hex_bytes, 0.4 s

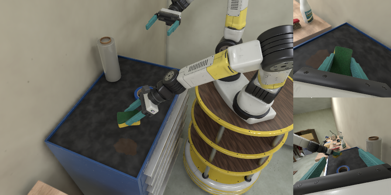R 30 553 970, -52 13 -84, -85 -1 53, 110. L -115 735 573, -75 65 -11, -15 0 99, 53. Camera 819, -4 73 68, 100 5 0

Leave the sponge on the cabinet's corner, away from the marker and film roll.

8017FD8018008008000006A7A8C676800800800889
